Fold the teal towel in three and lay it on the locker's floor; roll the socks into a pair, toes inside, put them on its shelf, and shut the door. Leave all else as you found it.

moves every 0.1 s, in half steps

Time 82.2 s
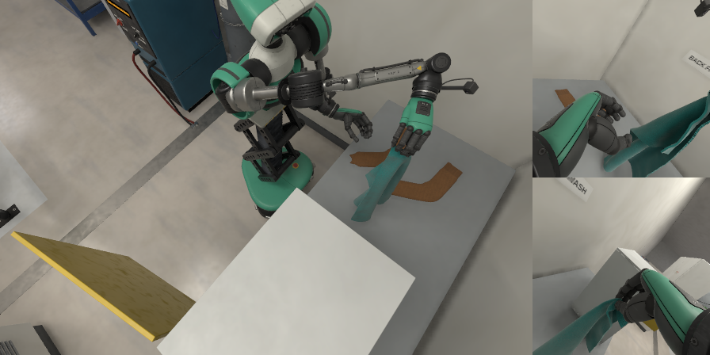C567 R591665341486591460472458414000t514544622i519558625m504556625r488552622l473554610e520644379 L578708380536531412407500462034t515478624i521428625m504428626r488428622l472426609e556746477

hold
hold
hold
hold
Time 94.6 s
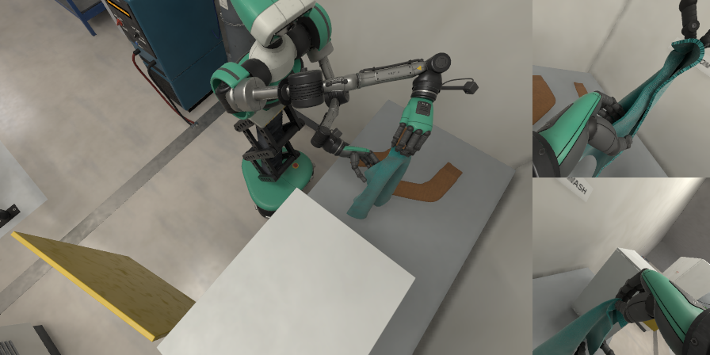C567 R591665341486591460472458414000t514545622i519558625m504556625r488552622l473554610e520644379 L580711341536528411407500462037t514479624i521428625m504427625r488427622l472425609e565730448

hold
hold
hold
hold
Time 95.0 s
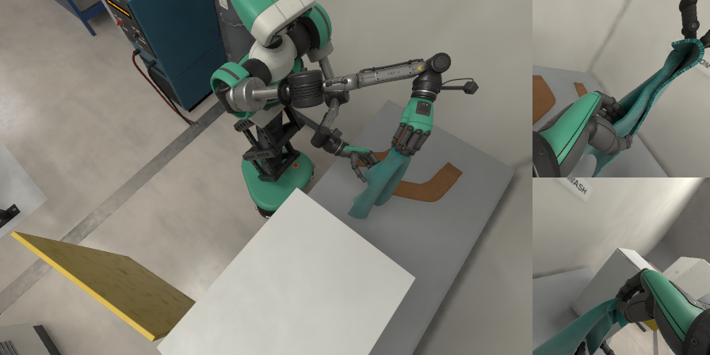C567 R591665341486591460472458414000t514545622i519558625m504556625r488552622l473554610e520644379 L580711341536528411407500462037t514479624i521428625m504427625r488427622l472425609e565730448

hold
hold
hold
hold
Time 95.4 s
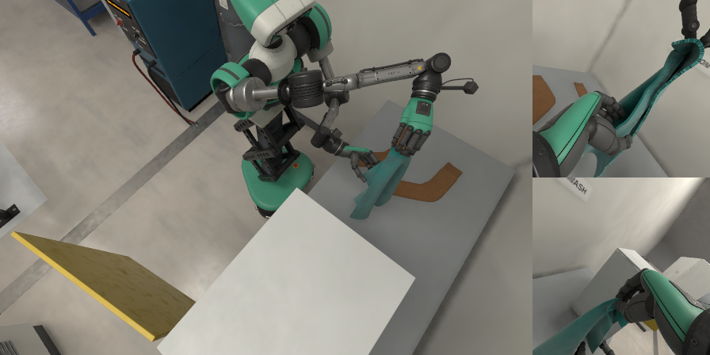C567 R591665341486591460472458414000t514545622i519558625m504556625r488552622l473554610e520644379 L580711341536528411407500462037t514479624i521428625m504427625r488427622l472425609e565730448

hold
hold
hold
hold
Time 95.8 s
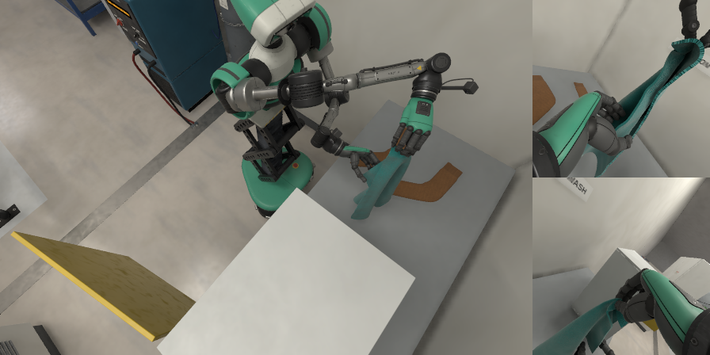C567 R591665341486591460472458414000t514545622i519558625m504556625r488552622l473554610e520644379 L580711341536528411407500462037t514479624i521428625m504427625r488427622l472425609e565730448

hold
hold
hold
hold
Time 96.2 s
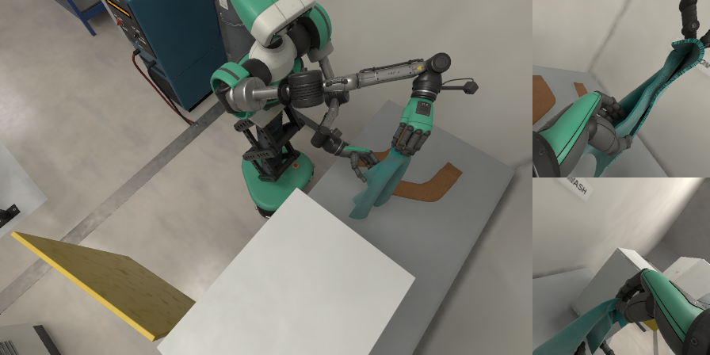C567 R591665341486591460472458414000t514545622i519558625m504556625r488552622l473554610e520644379 L580711341536528411407500462037t514479624i521428625m504427625r488427622l472425609e565730448

hold
hold
hold
hold
